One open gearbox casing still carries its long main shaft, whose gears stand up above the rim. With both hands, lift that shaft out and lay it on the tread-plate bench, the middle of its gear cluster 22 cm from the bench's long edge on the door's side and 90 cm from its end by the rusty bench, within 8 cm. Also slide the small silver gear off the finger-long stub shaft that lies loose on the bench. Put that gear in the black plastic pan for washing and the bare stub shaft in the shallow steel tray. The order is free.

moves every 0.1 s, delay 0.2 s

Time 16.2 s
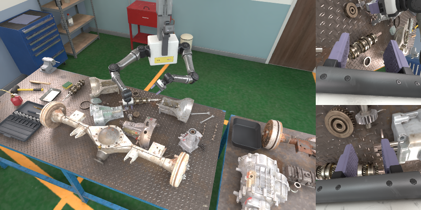C545 R434841586500600501403500475044e398783657 L493802603426558466433434533062e590806661

R502503494
R504506487500499500500
R506509478500498500500 L500500499
R509514471499498500500
R510517468499498500500
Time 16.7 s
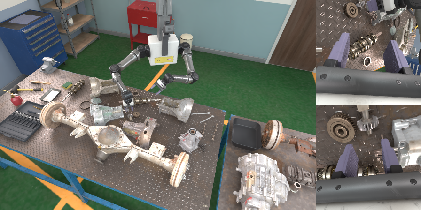C545 R436844580500600501403500474044e403784653 L493802603426558466433434533062e590806661

R508521472499498500500
R506524480499498501500
R503526488
R501525495
R500522499500500500500
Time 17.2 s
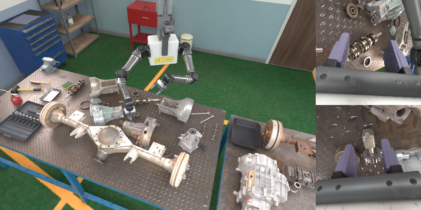C545 R440855568499600500404499471044e418791645 L493802603426558466433434533062e590806661

R500517500
R500512500500500500460e504503499
R500507500499500500460
R500503499500500500460
hold
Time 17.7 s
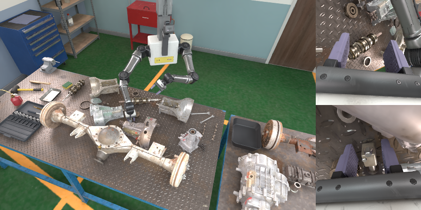C545 R440864568499600500404499471044e422795644 L493802603426558466433434533062e590806661

hold
R500499500499500500466
hold
R499500500500500500500
R500500500
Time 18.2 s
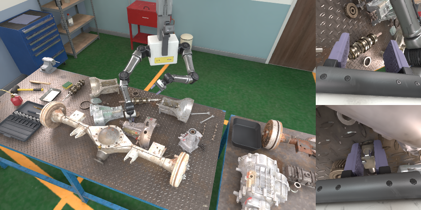C545 R440864567499600500404499471022e422795644 L493802603426558466433434533062e590806661

hold
hold
R500497500
R500493500501500500500
R500484500503501500500
